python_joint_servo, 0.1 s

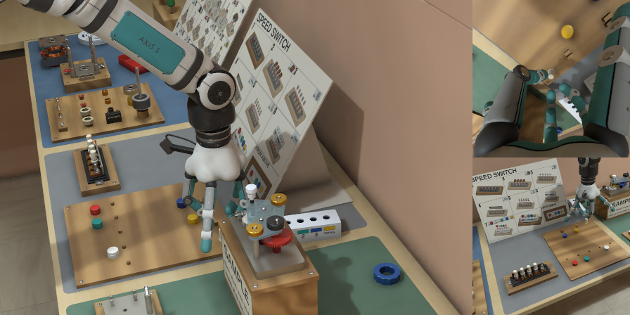R joints -7 51 84 0 45 20, 669 73 866, 0 0 -100, 98 -22 0, 30, tips 0 -23 147, 111 -36 131, 14 18 146, -14 19 146, -112 -37 129. Torso joints 720. Camera 335 -1027 1642, 28 82 -50, 93 -35 -6
arm.servo_j([-0.118, 0.890, 1.471, 0.000, 0.780, 0.341])
arm.gripper.move(0.030)
arm.move_thumb(0.000, -0.023, 0.147)
arm.move_index(0.111, -0.036, 0.131)
arm.move_middle(0.014, 0.018, 0.146)
arm.move_ring(-0.014, 0.019, 0.146)
arm.move_little(-0.112, -0.037, 0.129)
torso.move(0.720)

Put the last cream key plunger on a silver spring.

arm.servo_j([-0.118, 0.914, 1.463, -0.001, 0.764, 0.342])
arm.gripper.move(0.020)
arm.move_thumb(0.000, -0.018, 0.147)
arm.move_index(0.113, -0.037, 0.129)
arm.move_middle(0.011, 0.015, 0.146)
arm.move_ring(-0.011, 0.015, 0.146)
arm.move_little(-0.113, -0.036, 0.129)
